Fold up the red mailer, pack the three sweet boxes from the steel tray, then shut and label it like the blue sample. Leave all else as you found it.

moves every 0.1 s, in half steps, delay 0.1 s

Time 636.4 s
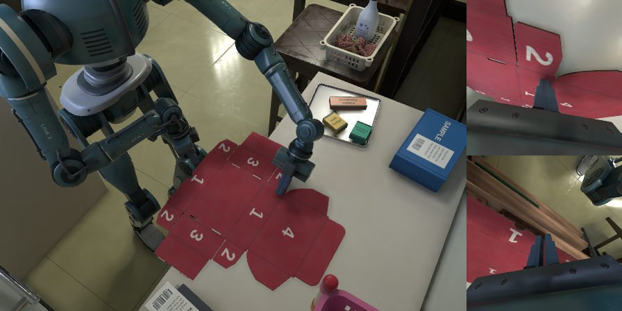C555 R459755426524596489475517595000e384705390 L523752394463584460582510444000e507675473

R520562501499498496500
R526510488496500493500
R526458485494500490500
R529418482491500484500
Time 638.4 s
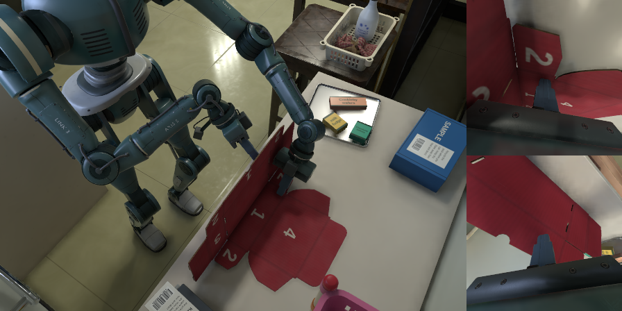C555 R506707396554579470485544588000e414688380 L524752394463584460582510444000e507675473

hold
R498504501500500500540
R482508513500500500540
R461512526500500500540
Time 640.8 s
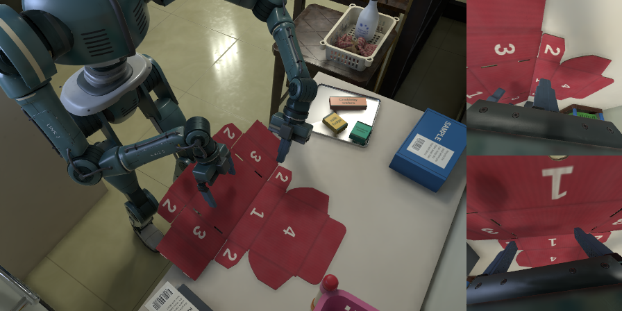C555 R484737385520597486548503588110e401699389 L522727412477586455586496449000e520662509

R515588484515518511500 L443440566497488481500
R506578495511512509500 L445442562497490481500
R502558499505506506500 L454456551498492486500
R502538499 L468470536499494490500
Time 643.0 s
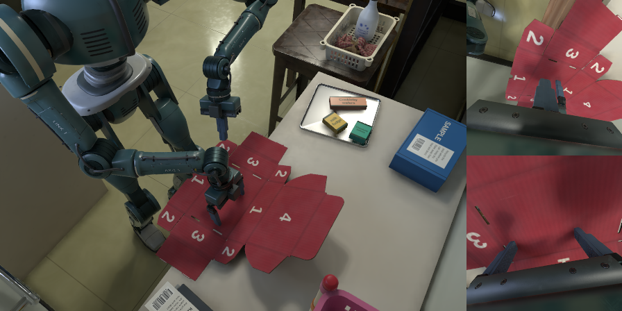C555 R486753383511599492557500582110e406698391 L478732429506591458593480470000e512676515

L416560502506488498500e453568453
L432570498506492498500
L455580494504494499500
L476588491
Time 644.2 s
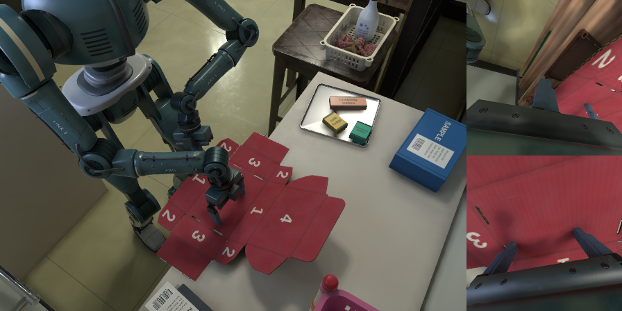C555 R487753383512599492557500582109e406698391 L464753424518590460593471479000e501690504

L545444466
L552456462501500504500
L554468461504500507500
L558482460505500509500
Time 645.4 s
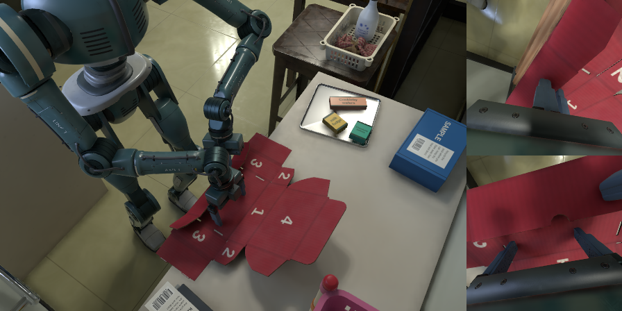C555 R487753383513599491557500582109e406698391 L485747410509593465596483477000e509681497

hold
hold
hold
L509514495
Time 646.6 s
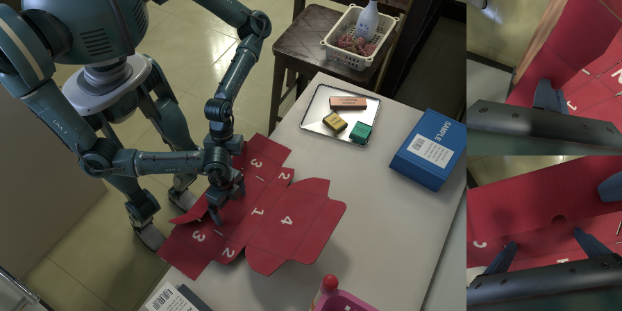C555 R487753383513599491557500582109e406698391 L486748410509593465596483477000e509681497

hold
hold
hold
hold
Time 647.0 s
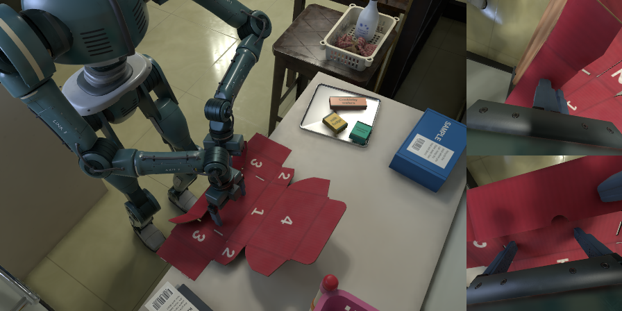C555 R487753383513599491557500582109e406698391 L486748409509593465596483477000e509681497

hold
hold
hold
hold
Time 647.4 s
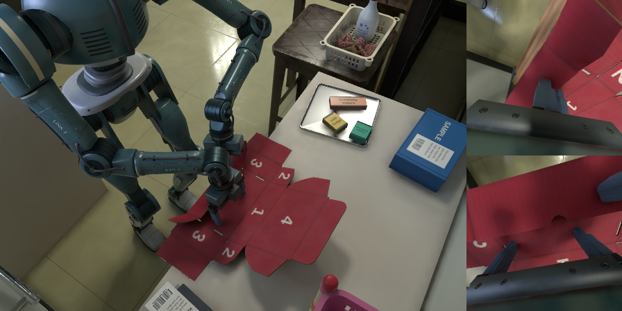C555 R487753383513599491557500582109e406698391 L486748409509593465596483477000e509681497

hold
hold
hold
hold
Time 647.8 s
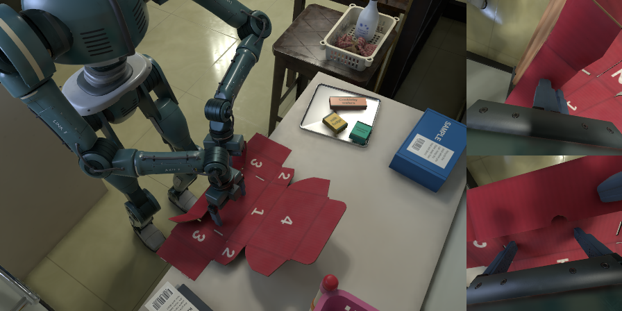C555 R487753383513599491557500582109e406698391 L486748409509593465596482477000e509681497

L506508498
L498492501497500497500
L489472509495500494500
L482456519495496494500
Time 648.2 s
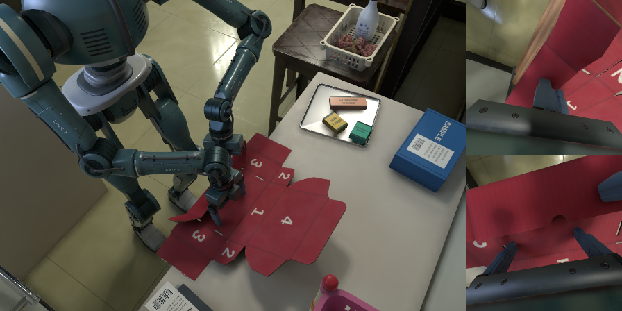C555 R487753383512599491557500582109e406698391 L485746410510593464596481478000e509681498

L480446528494492500500
L497444532495482510500
L516448531496474517500
L521456527499474520500
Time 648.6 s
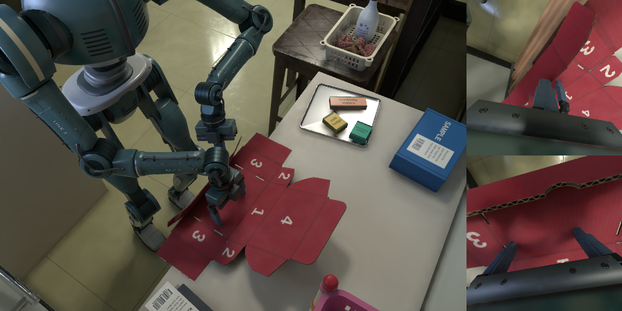C555 R487753383512599492557500582109e406698391 L483735416511592462598483488000e511678505

L518466521499480517500
L512480511499488508500
L504494502500496503500
hold
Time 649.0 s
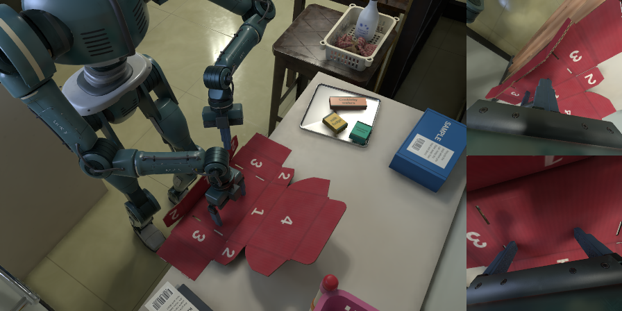C555 R487753383512599492557500582109e406698391 L486728420508592462600492501000e512676509

hold
L521504500502494509540
L541504501502486517540
L559502501501482523540e513474523
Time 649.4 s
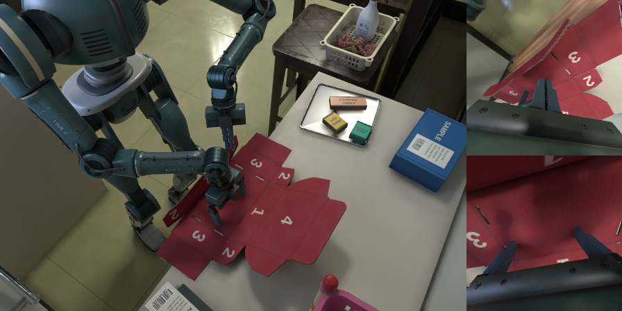C555 R487753383512599492557500582109e406698391 L489729420505593463600497504006e513675510

L565500501501480526540e514472522
L569500500500478527540
L569502500501478528540
L571500499503478527538
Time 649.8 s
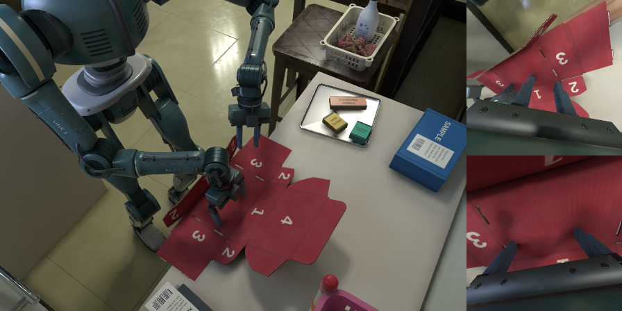C555 R487753383512599492557500582109e406698391 L504729421491592463596518522047e515669515

L569500500503476527500
L569502500501476528500
L568504499500478527500
L567510494501478526500
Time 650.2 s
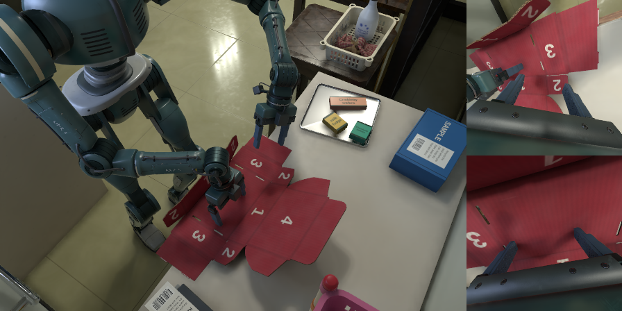C555 R487753383512599492557500582109e406698391 L519729421478590461585537538076e516668515

L562520488503480524500
L541538480502486517500
L517554471
L503560468501498502500
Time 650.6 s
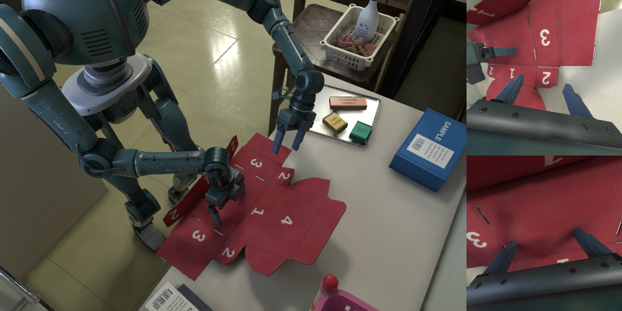C555 R487753383512599492557500582109e406698391 L528736417471586459575547547076e515672507

L498556467
L494552468
L491542468
L486514475504496502500
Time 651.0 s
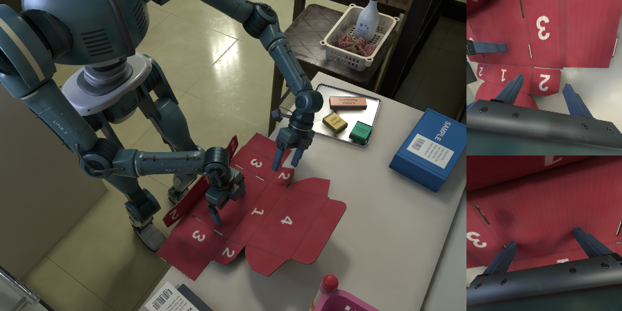C555 R487753383512599492557500582109e406698391 L527747410471587459575547547076e512677497

L484486482512494505500
L480470486521492506500
L474468483527488506500
L474474486528488505500
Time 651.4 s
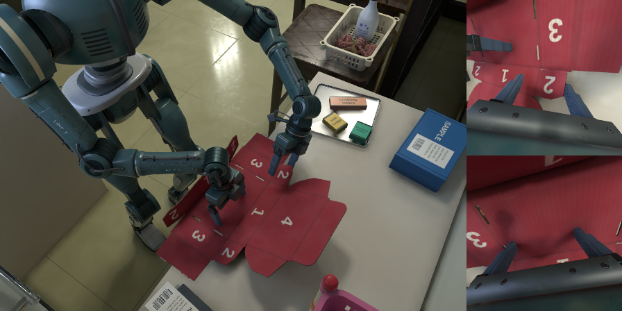C555 R487753383512599492557500582109e406698391 L523742407470591470569542559076e513674492

L481482490524490503500
L489490494514494504500
hold
L500500500
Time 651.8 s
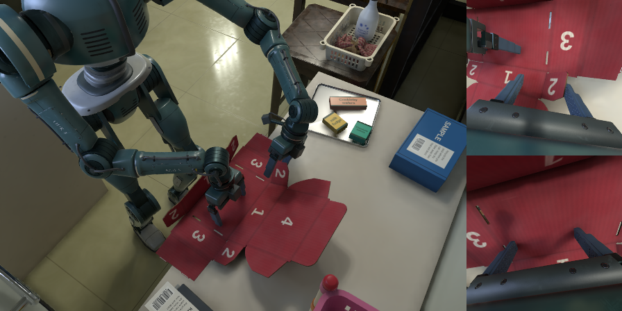C555 R487753383512599492557500582109e406698391 L520739406470593479566536566076e514672487

hold
L500502500502500499460
L494506500510498496460
L489508499520494496460e500488473
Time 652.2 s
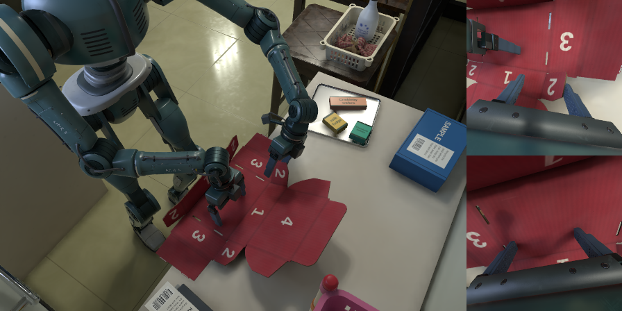C555 R487753383512599492557500582109e406698391 L520739407470594481566535567068e514672487

L484512500527490495460
L483512502530490495460
L482512500532490494460
L483512502530490492463
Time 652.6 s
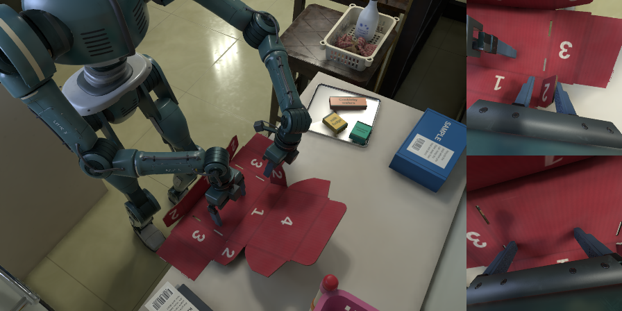C555 R487753383512599492557500582109e406698391 L516742407476597501561515578028e512670477

L486510502526490493500
L490508501520492496500
L494504500511496498500
hold
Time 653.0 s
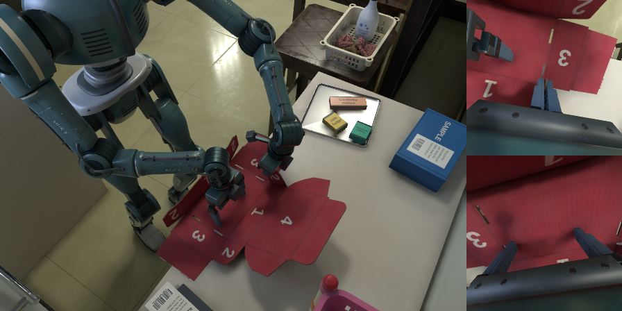C555 R487753383512599492557500582109e406698391 L514743407479597514558501582003e509670471

hold
hold
hold
L497506503496500493500
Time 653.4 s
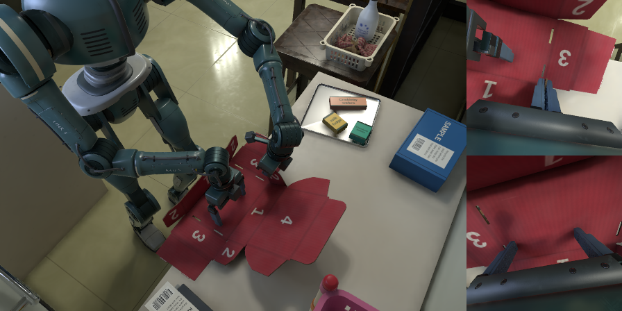C555 R487753383512599492557500582109e406698391 L514743407479597514558501582002e509670470

L494508505490500482500
L494510508483500475500
L492512509481500472500
L494514508481500472500
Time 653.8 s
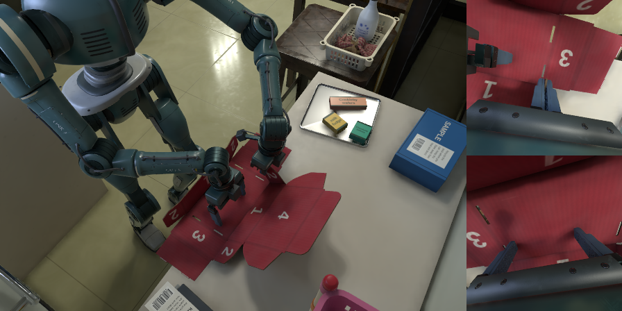C555 R487753383512599492557500582109e406698391 L512744408497600502558500582002e512671480

L494514508481498472500
L494516508481498472500e505506536
L495516507481500472500
L495518507481500472500
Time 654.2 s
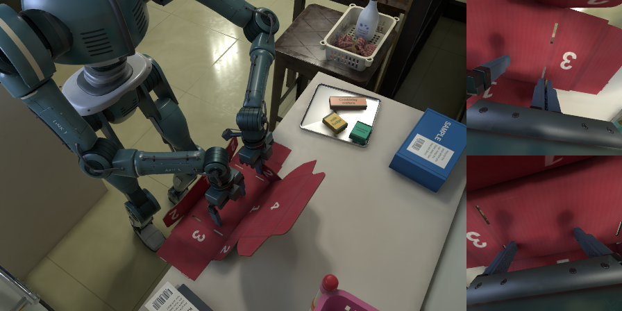C555 R487753383512599492557500582109e406698391 L510746410519597487558500582002e513673489

L497520505481498472500
L497520505481498472500
L498520504481500472500
L498520504481500472500
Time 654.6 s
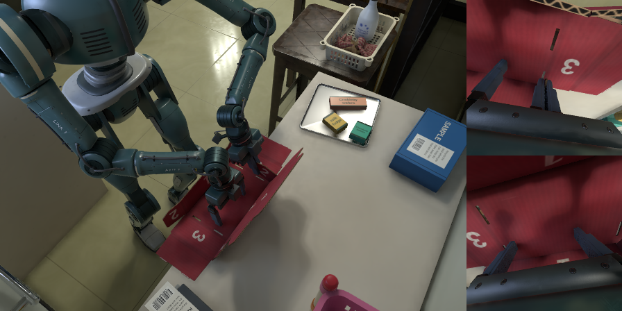C555 R487753383512599492557500582109e406698391 L508749411540587472558500582002e511678494

L500522503481498472500e484524509
L500524503482498473500
L501526502485500476500
L501528502491500487500
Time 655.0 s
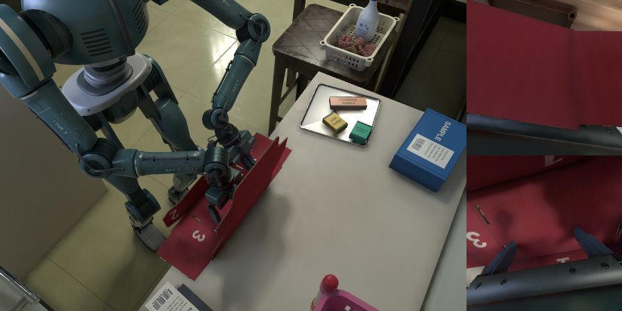C555 R487753383512599492557500582109e406698391 L507751411556573461558500582002e508682495

L503530500
hold
hold
R491502502501498502460 L504528502
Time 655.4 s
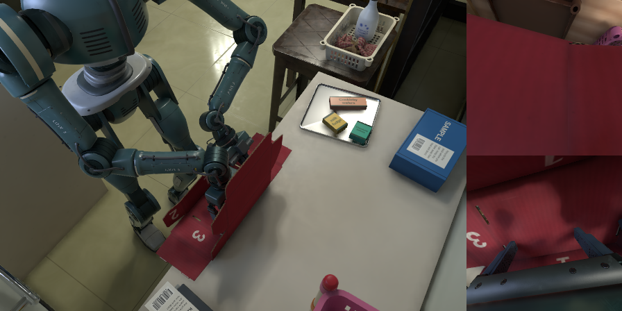C555 R487753383513599491557500582109e406698391 L507752411559569458558500582002e506684496

R489480496502496499460
R483462472499496487460
R476456452496496477460
R470462441495494470460
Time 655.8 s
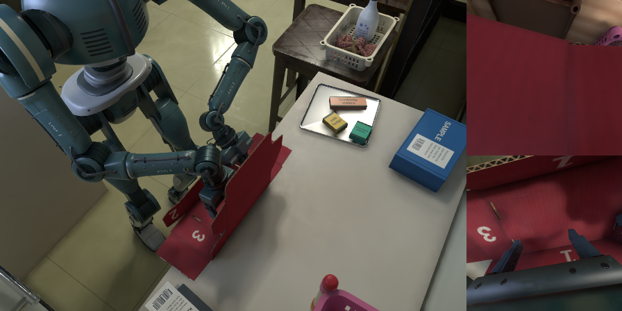C555 R483746378522597490555496583079e397700388 L507752411559569458558500582002e506684496

R470464439494494468460
R470464439494494468460
R470464439494494468460e417496469
R470464439494496468460
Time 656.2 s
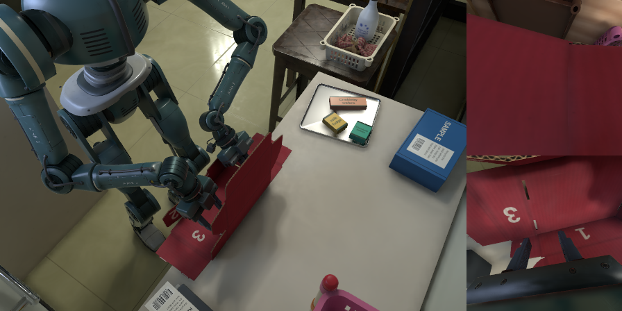C555 R476738365545588488549487586043e379701381 L507752411559569458558500582002e506684496

R470464439494496468460
R474468437494496468466
R484476437493496471500
R511500445493498480500
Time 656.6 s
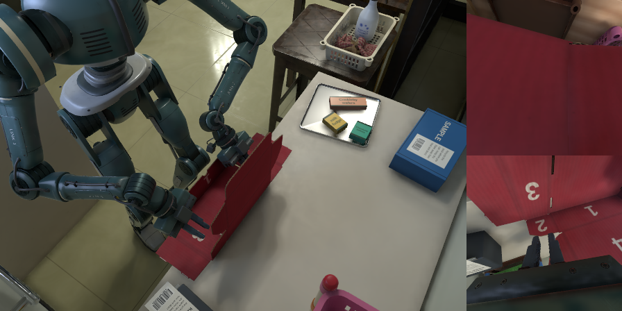C555 R471731353563577485543481588012e366700378 L507752411559569458558500582002e506684496

R535524456494500490500
R548536463495500491500
R546538465493500492500
R541538480495500494500
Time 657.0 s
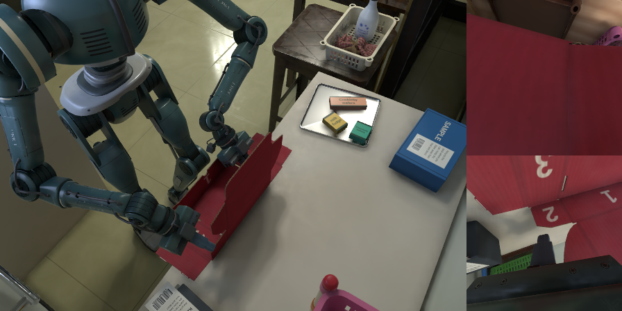C555 R479736343571569482540481590000e370699376 L507752411559569458558500582002e506684496

R533536501
R509530529502502509500
R485520553504506520500
R476514566506510524500
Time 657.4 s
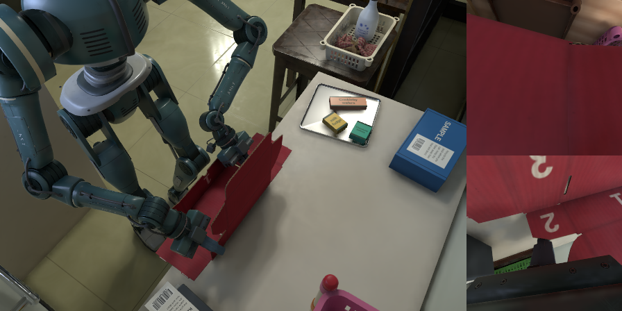C555 R481741348567572481543484589000e373701380 L507752411559569458558500582002e506684496

R482516577504510526500
R491516577501508526500
R502514572501508523500
R525510558502508520500
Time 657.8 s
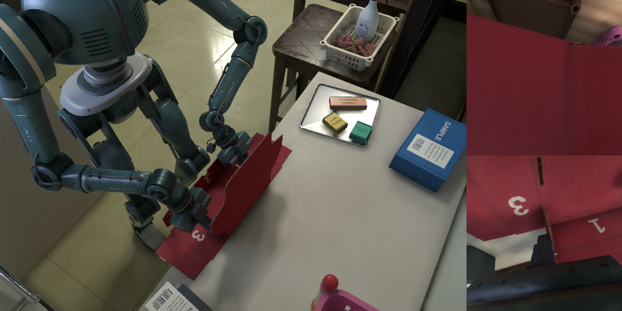C555 R478743363552583477552491585000e377705388 L507752411559569458558500582002e506684496

R544506544503504516500
R550504523505502512500
R541502507505500509500
R523502499
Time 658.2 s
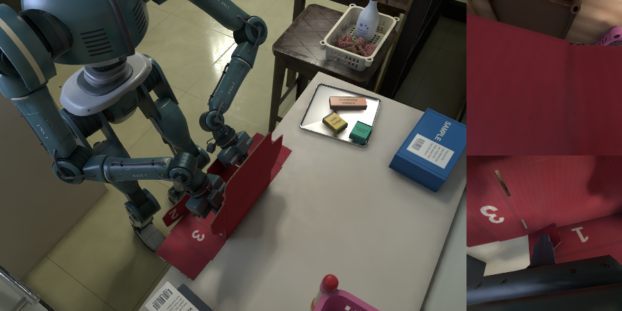C555 R486744370543588478555494584000e390704391 L507752411559569458558500582002e506684496

R507500499501500502500
R487490506504500505500
R466478516508500509500
R441464520511500512500
